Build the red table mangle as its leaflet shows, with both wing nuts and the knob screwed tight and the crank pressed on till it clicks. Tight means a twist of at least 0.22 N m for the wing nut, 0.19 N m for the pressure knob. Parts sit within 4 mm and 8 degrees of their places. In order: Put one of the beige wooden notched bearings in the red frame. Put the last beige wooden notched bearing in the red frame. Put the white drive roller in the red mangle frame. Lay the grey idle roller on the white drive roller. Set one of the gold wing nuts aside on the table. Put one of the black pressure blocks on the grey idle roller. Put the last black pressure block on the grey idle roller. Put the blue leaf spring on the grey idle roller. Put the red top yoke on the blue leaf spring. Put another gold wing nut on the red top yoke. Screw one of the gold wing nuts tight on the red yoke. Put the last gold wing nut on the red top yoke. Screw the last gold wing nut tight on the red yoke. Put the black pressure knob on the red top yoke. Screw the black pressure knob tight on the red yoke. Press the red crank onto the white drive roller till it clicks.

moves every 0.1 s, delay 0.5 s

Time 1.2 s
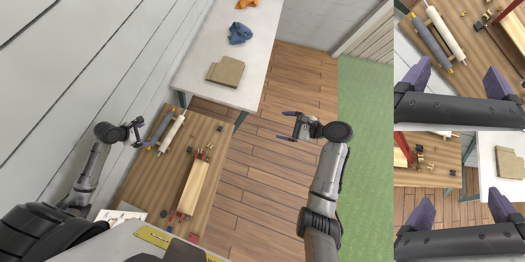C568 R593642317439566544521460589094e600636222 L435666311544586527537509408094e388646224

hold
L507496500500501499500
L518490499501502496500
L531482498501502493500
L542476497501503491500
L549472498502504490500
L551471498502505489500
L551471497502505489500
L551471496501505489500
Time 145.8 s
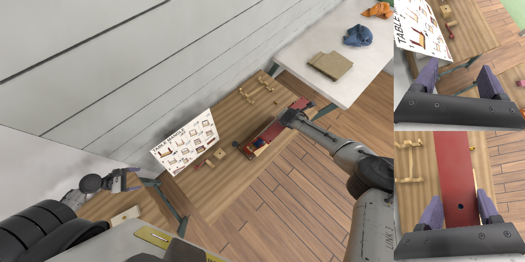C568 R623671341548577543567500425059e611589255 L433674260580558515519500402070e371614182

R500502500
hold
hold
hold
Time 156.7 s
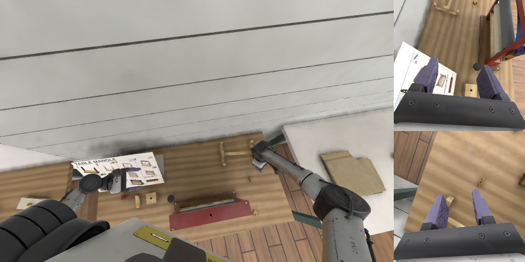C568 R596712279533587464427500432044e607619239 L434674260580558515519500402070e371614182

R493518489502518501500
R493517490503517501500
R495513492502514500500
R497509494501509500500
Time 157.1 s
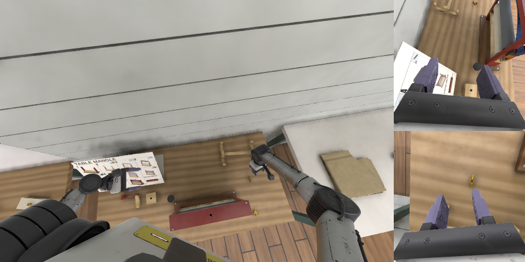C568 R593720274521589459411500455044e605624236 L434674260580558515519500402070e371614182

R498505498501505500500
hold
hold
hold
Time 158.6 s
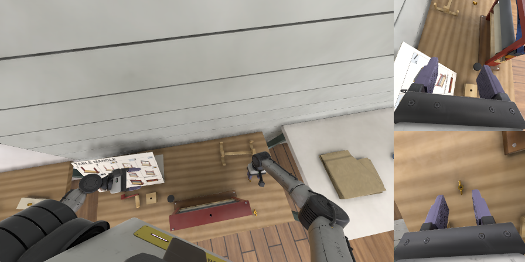C568 R589730267504591458401500489044e602630231 L434674260580558515519500402070e371614182

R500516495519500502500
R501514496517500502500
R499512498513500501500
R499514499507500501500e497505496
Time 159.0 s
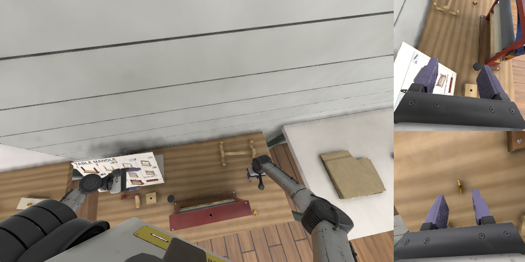C568 R589733267503595468401500489044e604630227 L434674260580558515519500402070e371614182

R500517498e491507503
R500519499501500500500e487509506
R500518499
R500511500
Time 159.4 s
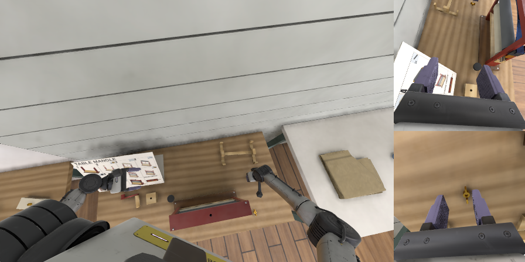C568 R589739265501600493401500489044e607632217 L434674260580558515519500402070e371614182

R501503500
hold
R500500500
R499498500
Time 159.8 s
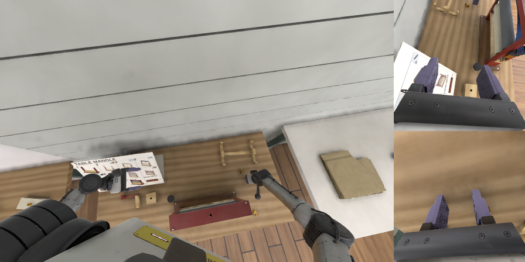C568 R589746264500600500401500489044e604635217 L434674260580558515519500402070e371614182

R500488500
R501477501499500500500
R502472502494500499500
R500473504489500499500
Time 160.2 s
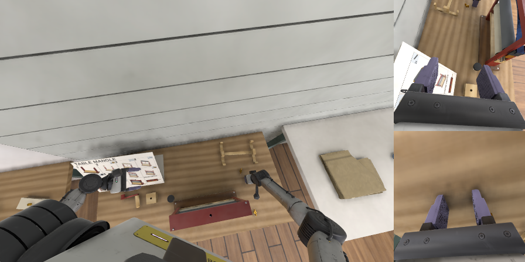C568 R589749264500600500401500489044e602636218 L434674260580558515519500402070e371614182

R498478505484500499500
R499483505482500499500
R499486506481500498500
R499487506482500498500
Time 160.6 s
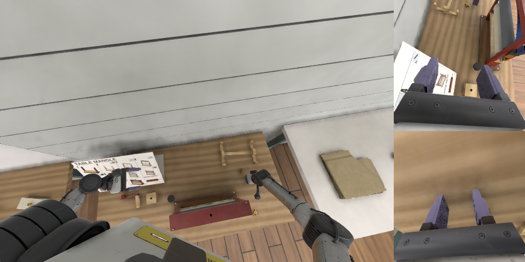C568 R589744264500600499401500489044e606634216 L434674260580558515519500402070e371614182

R499489505485500498500
R499492503489500499500
hold
hold
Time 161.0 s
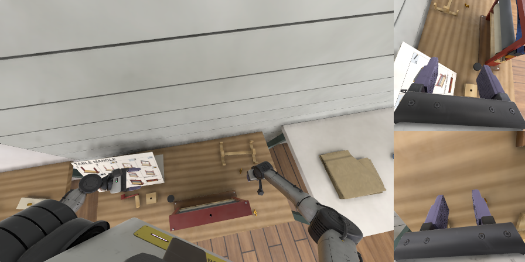C568 R589734266502598480401500489044e607630222 L434674260580558515519500402070e371614182

hold
hold
R500500500
R500494501
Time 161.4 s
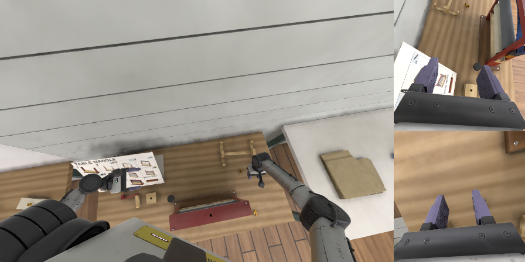C568 R588730268505591459401500489044e602630231 L434674260580558515519500402070e371614182

R500483504
R500469508e518482501
R500457510
R499450512
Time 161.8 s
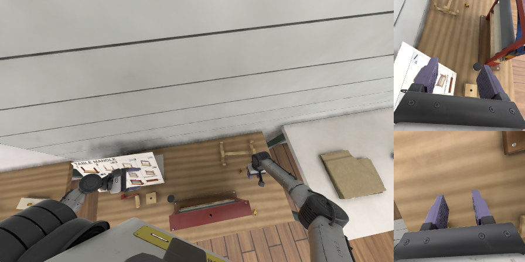C568 R588730268505591458401500489044e602630231 L434674260580558515519500402070e371614182

R499449512
R499455510
R499465508
R499479504
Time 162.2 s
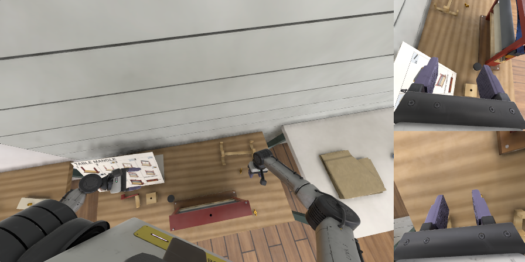C568 R588721270505591458401500488044e606626231 L434674260580558515519500402070e371614182

R499491502
hold
hold
R498508501500503500500
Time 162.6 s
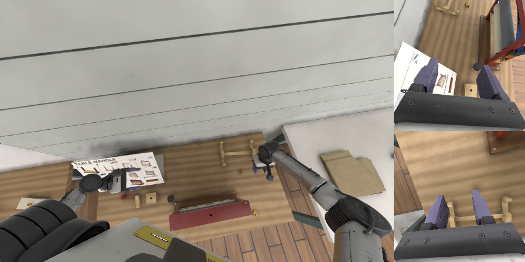C568 R588701274505591459401500489044e615617230 L434674260580557515519500402070e371614182

R494518502500507500500
R489529504500512500500
R487535506500515500500
R487540506500517500500e475521511
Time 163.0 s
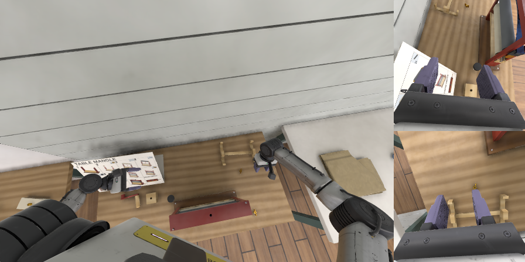C568 R588697275505591458401500489044e616615231 L434674260580558515519500402070e371614182

R486541506500517500500
R487539507500516500500
R487536506500515500500
R490529505501512500500
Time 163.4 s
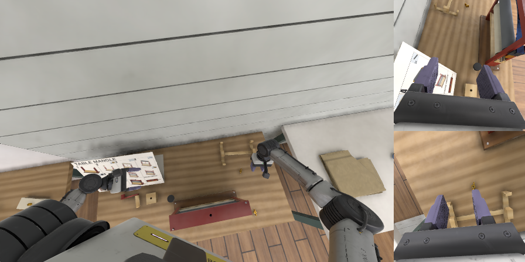C568 R585706276500591458400500501044e612619232 L434674260580558515519500402070e371614182

R493520503501509500500
R498510502
hold
hold
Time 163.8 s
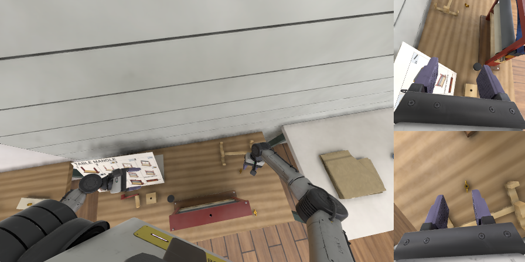C568 R579722279489590458403500525044e600628236 L434674260580558515519500402070e371614182

hold
R500504499504500498500
R499508498508499496500
R499513495512498495500
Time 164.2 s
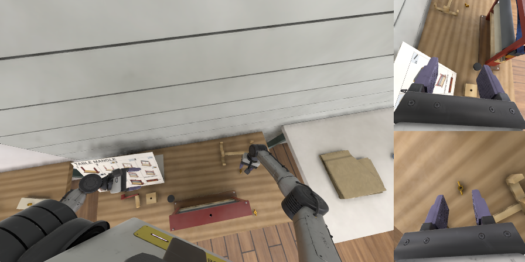C568 R577730280484590460406500535044e591633238 L434674260580558515519500402070e371614182

R498516495515497494500
R498517495517497494500
R498516496518497494500
R498513497516497495500e508502485
R499511498513498496500e504502490
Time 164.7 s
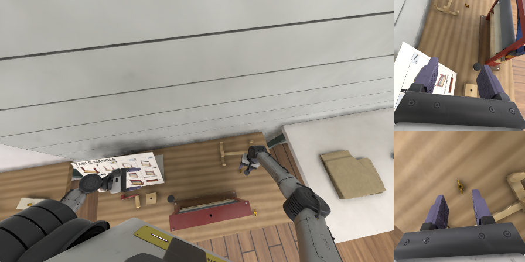C568 R577731280487593465406500535044e593633236 L434674260580558515519500402070e371614182

R499514499
R499518497503500499500
R499519499
R500517499
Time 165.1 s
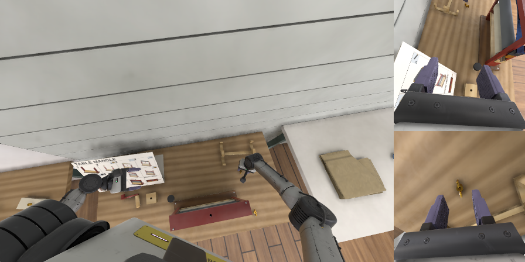C568 R576738278496599488405500531044e597635228 L434674260580558515519500402070e371614182

R500511500
hold
hold
hold
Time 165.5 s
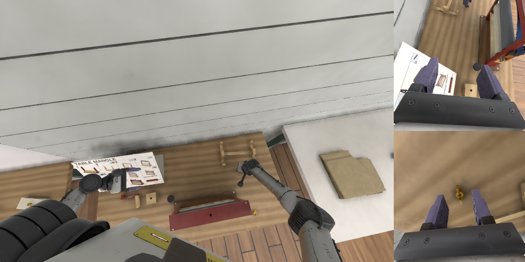C568 R575745277500600500404500529044e594638226 L434674260580558515519500402070e371614182

R500500500500500500460
R500500500500500500460
R500500500500500500460
hold
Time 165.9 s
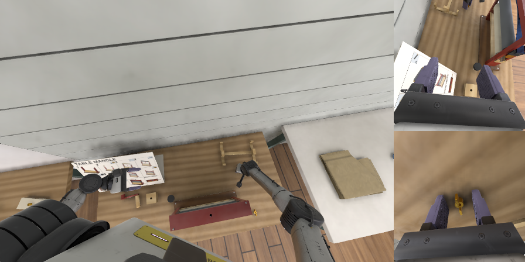C568 R575749277500600500404500529044e591640227 L434674260580558515519500402070e371614182

R500500500499500500460
hold
R500500500500500500500
hold
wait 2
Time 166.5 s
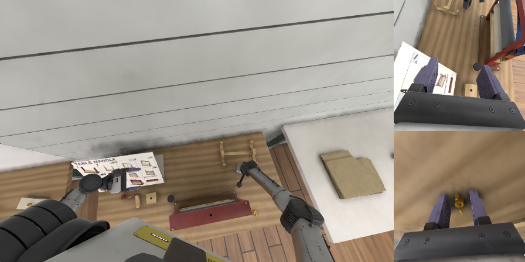C568 R575749277500600500404500529032e591640227 L434674260580558515519500402070e371614182

hold
hold
R500489500
R500479501
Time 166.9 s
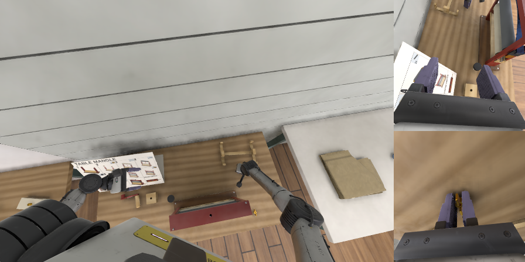C568 R575749277500600500404501529013e591640227 L434674260580558515519500402070e371614182

R502475501
R501479501
R499487500
hold
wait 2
